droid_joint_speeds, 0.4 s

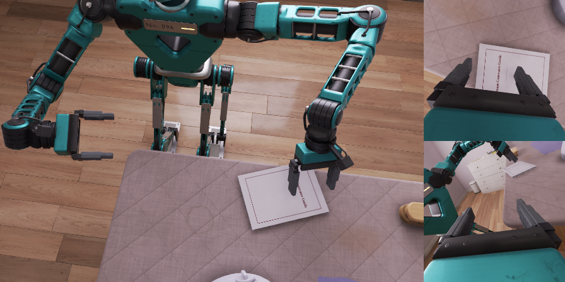R joints 46 34 -20 95 -58 88 -43, 435 -107 975, -21 95 -22, 97 17 -16, 94. L joints -24 105 29 109 -98 63 49, 489 427 930, 55 11 -83, 28 -96 6, 94. Torso joints 56. Camera 743 189 1717, -40 -4 -91, -12 99 1

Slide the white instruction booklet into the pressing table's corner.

[-0.03, 0.00, 0.00, 0.00, -0.01, 0.00, -0.02, 0.00, 0.03, 0.02, 0.04, -0.02, 0.05, 0.05, -0.03, 0.00, -0.027]
